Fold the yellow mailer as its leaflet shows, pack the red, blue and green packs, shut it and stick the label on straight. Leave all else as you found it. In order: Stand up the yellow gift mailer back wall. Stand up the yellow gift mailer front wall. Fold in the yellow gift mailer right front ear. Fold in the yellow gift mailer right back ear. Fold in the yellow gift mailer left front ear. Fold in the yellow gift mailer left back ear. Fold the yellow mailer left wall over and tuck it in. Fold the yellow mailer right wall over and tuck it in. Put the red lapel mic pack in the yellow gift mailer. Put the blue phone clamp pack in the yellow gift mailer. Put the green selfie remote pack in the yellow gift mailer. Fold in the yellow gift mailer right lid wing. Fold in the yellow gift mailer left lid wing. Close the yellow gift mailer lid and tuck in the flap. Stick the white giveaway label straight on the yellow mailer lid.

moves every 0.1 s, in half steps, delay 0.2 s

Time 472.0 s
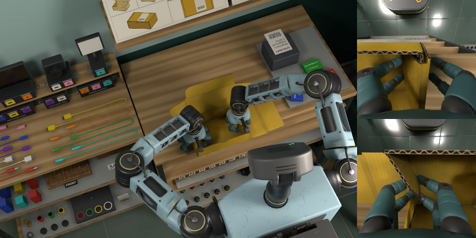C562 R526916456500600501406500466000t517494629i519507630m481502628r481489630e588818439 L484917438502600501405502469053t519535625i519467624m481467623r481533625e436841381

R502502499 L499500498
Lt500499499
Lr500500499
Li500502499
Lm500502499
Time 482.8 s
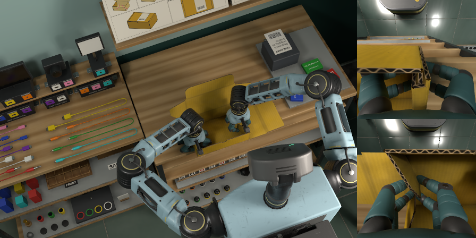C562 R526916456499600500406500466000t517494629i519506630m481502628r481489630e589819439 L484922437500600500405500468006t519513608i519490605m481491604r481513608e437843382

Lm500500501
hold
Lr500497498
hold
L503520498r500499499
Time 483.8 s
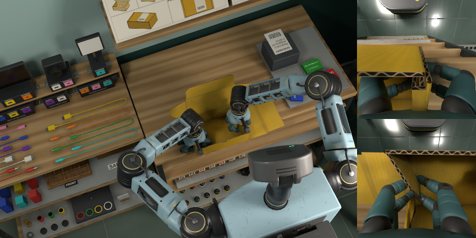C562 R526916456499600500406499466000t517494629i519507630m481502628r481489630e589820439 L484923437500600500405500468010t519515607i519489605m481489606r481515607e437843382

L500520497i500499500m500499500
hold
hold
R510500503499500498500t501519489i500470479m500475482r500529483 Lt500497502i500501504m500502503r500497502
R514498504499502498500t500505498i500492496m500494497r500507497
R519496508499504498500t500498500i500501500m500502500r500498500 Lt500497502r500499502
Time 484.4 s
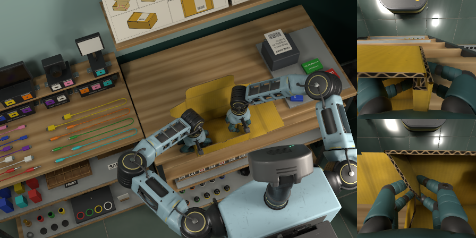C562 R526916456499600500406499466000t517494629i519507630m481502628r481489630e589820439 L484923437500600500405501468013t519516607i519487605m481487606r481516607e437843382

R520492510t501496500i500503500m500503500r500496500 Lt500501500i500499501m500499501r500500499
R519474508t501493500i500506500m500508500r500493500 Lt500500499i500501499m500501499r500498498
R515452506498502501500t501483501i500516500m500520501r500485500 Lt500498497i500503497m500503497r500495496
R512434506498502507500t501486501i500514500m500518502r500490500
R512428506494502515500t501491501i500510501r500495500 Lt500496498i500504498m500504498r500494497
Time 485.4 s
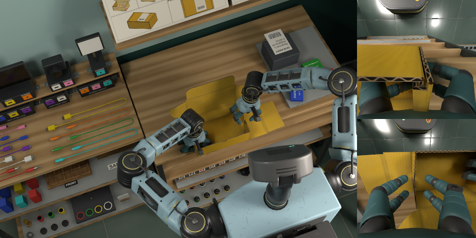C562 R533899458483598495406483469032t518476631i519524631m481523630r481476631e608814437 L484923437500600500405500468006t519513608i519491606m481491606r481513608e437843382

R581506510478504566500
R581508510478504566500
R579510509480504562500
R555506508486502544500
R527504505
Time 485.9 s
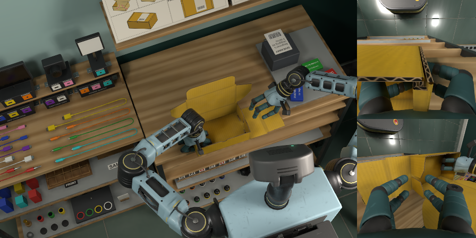C562 R546895459442579482424439477032t518476631i519524631m481524631r481476631e641832428 L484923438500600500405500468006t519513608i519491606m481491606r481513608e437843382

hold
R497502500500500500500
hold
Rt500499501r500499501
Rt500493502i500506501m500506501r500494502
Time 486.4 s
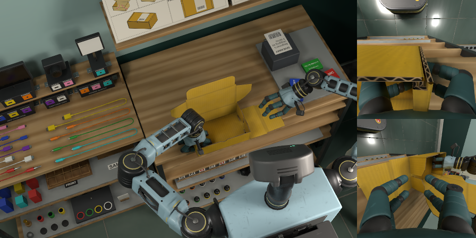C562 R554896460424561478441421483032t518476631i519524631m481524631r481476631e648838422 L484923438500600500405500468006t519513608i519491606m481491606r481513608e437843382

Rt500480503i500520503m500519503r500480503
Rt500467502i500533502m500533502r500467502
Rt500467499i500535499m500535499r500465499
Rt500477497i500526497m500526497r500474497
Rt500489497
Ri500506498m500506498r500494498
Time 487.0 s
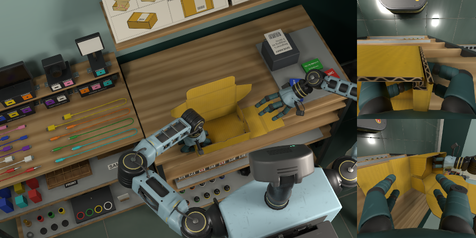C562 R554896460424561478441421483080t518451635i519546635m481546635r481453635e648838422 L484923438500600500405500468006t519513608i519491606m481491606r481513608e437843382

hold
R502502496500504503500t500505499i500495499m500495499r500505499
R515516470500522513500t500512500i500488500m500489500r500512500
R530532441500544526500t500512500i500488500m500489500r500512500
R541542419500560536500t500512500i500489500m500489500r500511500
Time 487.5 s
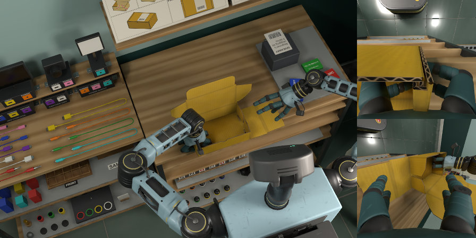C562 R554896460424561478441421483112t518435631i519565631m481565631r481435631e648839422 L484923438500600500405500468006t519513608i519491606m481491606r481513608e437843382

R541542417500566538500t500511500i500489500m500489500r500511500
R535542432500562533500t500504500i500491500m500490500r500510500
R528544448501558524500t500504500i500496500m500496500r500504500
R519542462502550519500t500503500i500496500m500496500r500503500e519522434
R511536476503540513500t500505500i500494500m500494500r500506500e508518465
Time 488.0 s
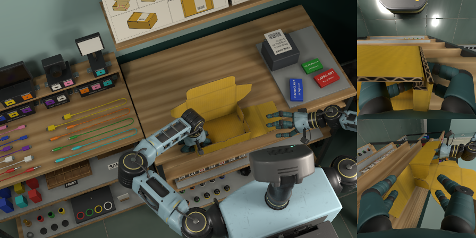C562 R561903446410541512459409503078t518453631i519548631m481548632r481452631e663844398 L484923438500600500405500468006t519513608i519491606m481491606r481513608e437843382

R504532486502530509500t500501500i500499500m500500499r500500499e500504503
R502530493504526505500t500506500i500492500m500492500r500508500e494494528
R502528496502526503500t500499500i500501500m500501500r500499500e489492541
R502526499504526502500m500501500
R502530499502530503500
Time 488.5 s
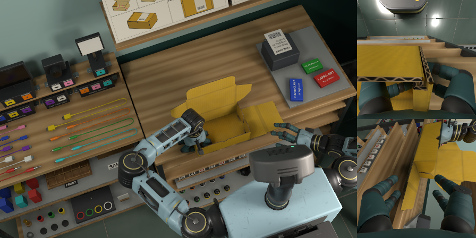C562 R564911441413531539472405512070t518457631i519543631m481543631r481457631e665847392 L484923438500600500405500468006t519513608i519491606m481491606r481513608e437843382

R503544498505542506500
R505560496506556508500e434554610
R506570498505564506500e420586602
R500572500502562503500e420606570
R497568505501556502500e425608541
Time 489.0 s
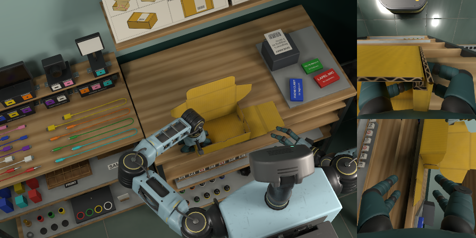C562 R565919441426525562480403516072t518456631i519544631m481544631r481456631e658849408 L484923438500600500405500468006t519513608i519491606m481491606r481513608e437843382

R493566511500552500500e432602520
R493564513497550500500
R490556520497544500500
R486534537497530500500
R481506553
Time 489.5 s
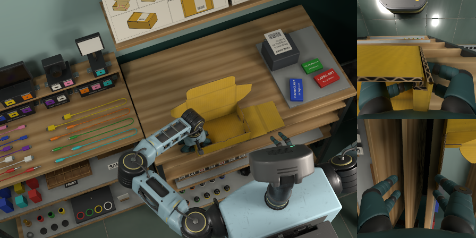C562 R566934443457523587489403521072t518456631i519544631m481544631r481456631e642871418 L484923438500600500405500468006t519513608i519491606m481491606r481513608e437843382

R490476549
R502454534
R516440518496500498500
R526434513493496498500
R526434513493480498500
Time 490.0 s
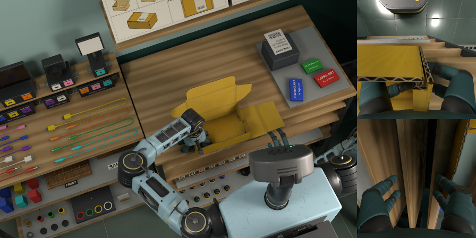C562 R564935451469525592492403523072t518456631i519544631m481544631r481456631e638874420 L484923438500600500405500468006t519513608i519491606m481491606r481513608e437843382

R522432515493460498500
R515432516495446497500
R506432513495438497500i500502499
R493436511495436497500i500503499
R486442508495436497500
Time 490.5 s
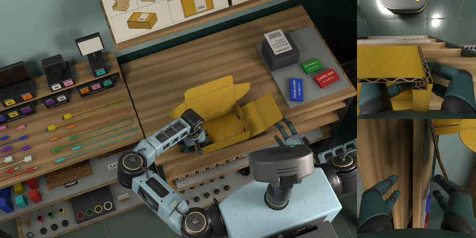C562 R569920454454530583485405526070t518456631i519542631m481544631r481456631e654857412 L484923438501600500405501468006t519513608i519491606m481491606r481513608e437843382

R484456505496442495500
R484470505496450495500i500503500
R484478505498456494500i500503500
R485484507498462494500i500503500
R489488509498468494500i500503500
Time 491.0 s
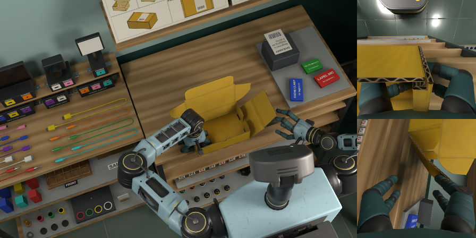C562 R566909455425533557474406520071t518456631i519543631m481544631r481456631e663845399 L484923438501600500405501468006t519513608i519491606m481491606r481513608e437843382

R489490509498472494500
R489490506498472494500
R484488505498466494500
R478486507498454494500
R473486511498444491500
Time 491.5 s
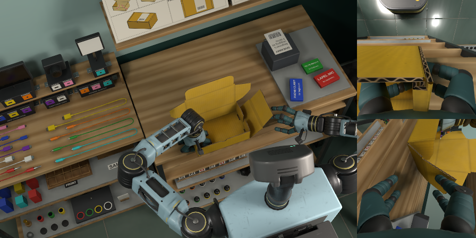C562 R563905456414537534465407513072t518456631i519544631m481544631r481456631e662844400 L484923438500600500405500468006t519513608i519491606m481491606r481513608e437843382

R469486512499438488500
R467486513499436488500
R464484513499436488500
R460482511500444490500
R454480503501462492500
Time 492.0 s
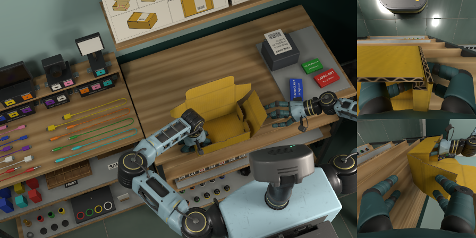C562 R557902458410543497457410498073t518456631i519545631m481544631r481456631e657848411 L484923438500600500405500468006t519513608i519491606m481491606r481513608e437843382

R449480497502480493500
R447482494503492495500
R444484491
R446488489500500497500
R449494487500500497500i500501500
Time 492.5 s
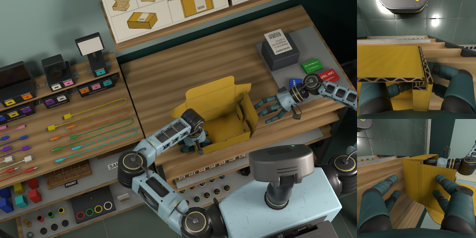C562 R548898458417548473454412485073t518456631i519545631m481544631r481456631e647851422 L484923438500600500405500468006t519513608i519491606m481491606r481513608e437843382

R449500484
R452506484502500496500
R452512484502500493500
R458516485504500486500i500499500
R464518487508500478500
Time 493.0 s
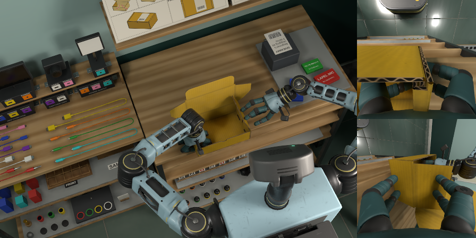C562 R537897455418550472452414484073t518456631i519545631m481543631r481456631e642851427 L484923438500600500405500468006t519513608i519491606m481491606r481513608e437843382

R473516491511500471500m500502500
R479514493511500469500e467466526
R483514495511502466500
R483516495511500466500m500502500
R488516497509500470500
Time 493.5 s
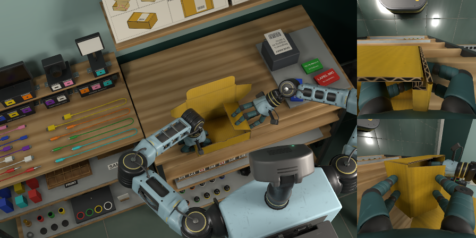C562 R530901453427564475440423479073t518456631i519544631m481543631r481456631e636848432 L484923438500600500405500468006t519513608i519491606m481491606r481513608e437843382

hold
hold
hold
R497502500t500501500
hold
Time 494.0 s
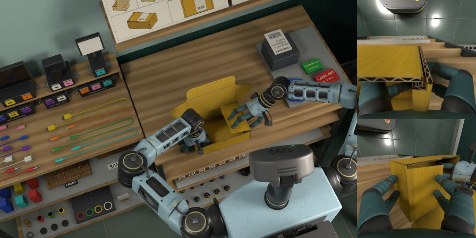C562 R529904453440577480427436475073t518456631i519544631m481545631r481456631e630843435 L484923438500600500405500468006t519513608i519491606m481491606r481513608e437843382

R496506498502500496500t500504494i500489487m500490487r500505493
R494514499504500489500t500499500i500484482m500485483r500500499
R492520499505500483500t500499501i500485483m500485483r500499501
R494524499506500482500i500489488m500488488
R497524500507500479500t500502500i500499499m500498498r500502500
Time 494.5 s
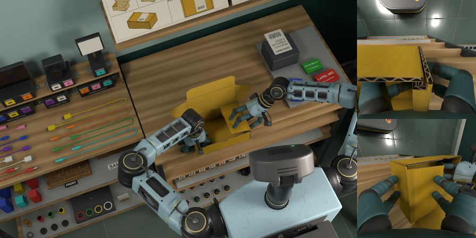C562 R529904453441579480426438475064t518457628i519537623m481538623r481457628e629842436 L484923438500600500405500468006t519513608i519491606m481491606r481513608e437843382

R500522500507500479500t500508499i500500503m500500503r500512498
R501520502507500479500i500500504m500500504
R500520503508500478500t500506498i500497501m500498501r500509497
R498520501508500478500m500497500r500505498
R498520501509500475500m500498499r500503498
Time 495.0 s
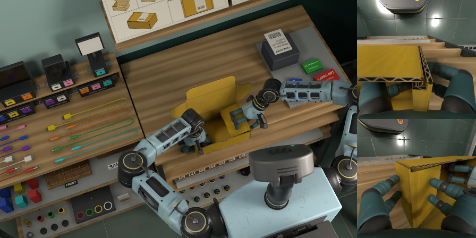C562 R529909453453587484418451472053t518461630i519530616m481530616r481462629e623840438 L484923438500600500405500468006t519513608i519491606m481491606r481513608e437843382

R500518500509500473500t500500499m500499500
R501516502511500471500
R503516500511500471500t500500498i500499499m500499499r500501498
R504514502509500473500
R504512502507500474500i500499499
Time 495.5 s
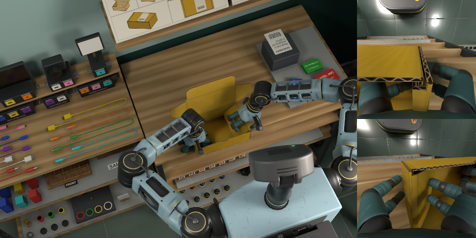C562 R529913453470595490410469470048t519464628i519528615m481528616r481467627e615836441 L484923438500600500405500468006t519513608i519491606m481491606r481513608e437843383

R507510502509500475500t500501498i500498499m500499499
R507510502508500478500r500500498
R508510504506500482500m500499499
R507508502504500486500t500500499i500498499m500498499r500500498e476492501
R504506502503500490500t500500499e484488500
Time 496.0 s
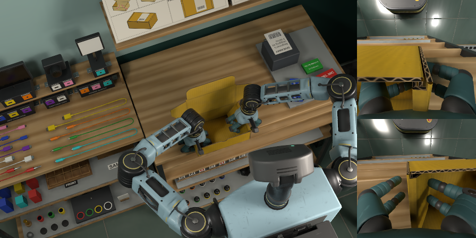C562 R531915454489599496406488468045t519465625i519526614m481527614r481468625e607833442 L484923438500600500405500468006t519513608i519491606m481491606r481513608e437843383

Rt500500499r500500499
Rt500501499i500498499m500498499r500502499
Rt500502498i500497498m500497498r500503498
R500500500t500503498i500496498m500496498r500504498 L500500500500500500500
Rt500503497i500495497m500495497r500504497
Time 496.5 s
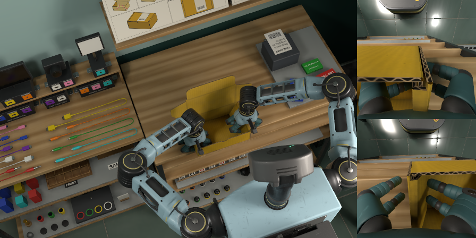C562 R532916454495600498405495468044t519465624i519525613m481525613r481469622e603832442 L484923438500600500405500468006t519513608i519491606m481491606r481513608e437843383

Rt500503497i500495497m500494497r500505496 Lr500495497
Rt500505495i500494496m500494496r500506494
Rt500507493i500493495m500493495r500508492
Rt500508492i500493495m500493494r500508491 Li500503498
Rt500507492i500494495m500494495r500508492 Lm500503498
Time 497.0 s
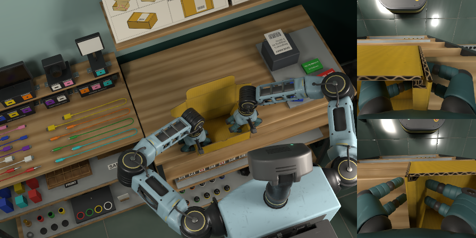C562 R532916454496600498405495468034t519471619i519521610m481521610r481475618e603831442 L484923438500600500405500468006t519512608i519490607m481491607r481512608e437843383

Rt500507492i500491495m500492495r500507492
Rt500509492i500485494m500486494r500511490
Rm500486495
Rr500512491 L498506497
R507500499502500499500t500507496i500487494m500488494 L498516494
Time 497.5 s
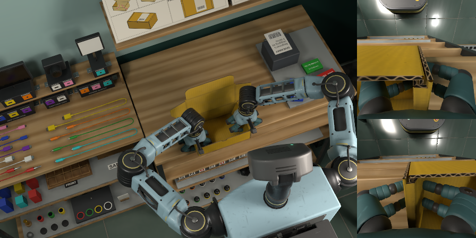C562 R532916454496600498405495468018t519481608i519515606m481515606r481482609e603831442 L484922438500600500405500468006t519512607i519490607m481490607r481512608e437843382

Ri500487493m500488493r500514490 L498524494
R507502499502500496500t500508495i500487492m500487492 Lt500499500
R507504502502498496500i500486491m500486491r500515489 Lt500498499
hold
Rt500509494i500485490m500486490r500516487 Li500503499
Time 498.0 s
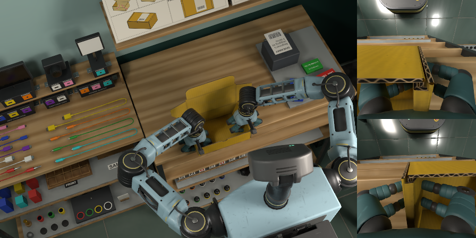C562 R532916454496600499405496468016t519481608i519514607m481513607r481481610e603831442 L484923438500600500405500468005t519512607i519490606m481490607r481511608e437843383

hold
Ri500489493m500490493r500515488 Lm500503499
Rt500508496i500490496m500491496r500514491
Ri500490495r500515490
Rt500508495i500489493m500490494r500515489
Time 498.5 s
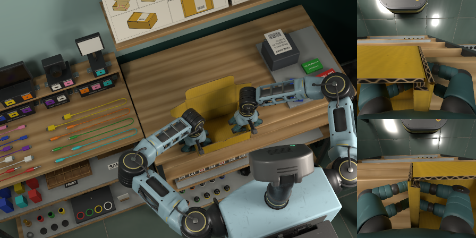C562 R533917454498600499405498468004t519486606i519506603m481506603r481486607e603831442 L484923438500600500405500468005t519512607i519490606m481490606r481511608e437843383

R499498498500500503500t500507495r500514489
R500498500498500507500t500506496i500491494m500492494r500512491
R500496500494500515500t500504497i500492495m500493496r500511492
R503494500493500521500t500504498i500493496m500494497r500510493
R503494500491500525500i500493496r500509494
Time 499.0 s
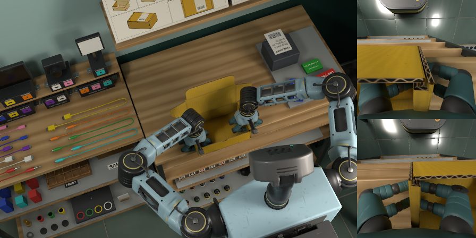C562 R533917454496600499405495468004t519486607i519506605m481506605r481486608e603831442 L484923438500600500405500468005t519512607i519490606m481490607r481511608e437843383

R504494502493500526500t500503498i500493495m500494496
R504496502493500523500t500503498i500493495m500494495
R506496501495500517500t500502499i500494495m500494495r500508495 Lt500499499
Rm500494495r500507495
Ri500493494r500506496
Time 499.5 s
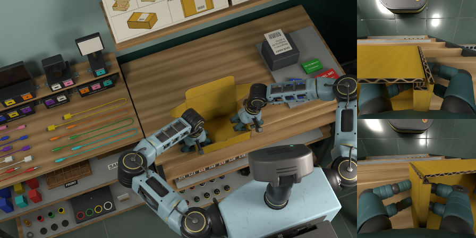C562 R532916454479598493408478469005t519486607i519507607m481507607r481486608e612834441 L484923438500600500405500468005t519512607i519490606m481490607r481511608e437843383

Rt500501499m500494494
Lt500498499
R504500502502498499500t500501500i500493494r500505497
R504506502503498490500t500500501i500494494m500495495r500504497
R504514502506500482500r500504498
R504518502508500478500
R501520502510500477500i500495495m500496496r500503498
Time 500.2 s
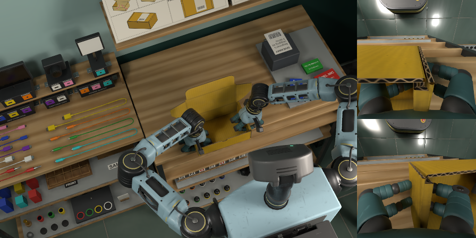C562 R532916454479597493408478468006t519486608i519508607m481508607r481486608e613835441 L484923438500600500405500468005t519512607i519490606m481490607r481511608e437843383

R501522502507500477500
R500524500505500478500i500496497
R500526500505500483500r500503499
R500528500i500497500m500498500r500502501
R500530500t500501498i500499503m500499503r500504499 L496524495500500497500
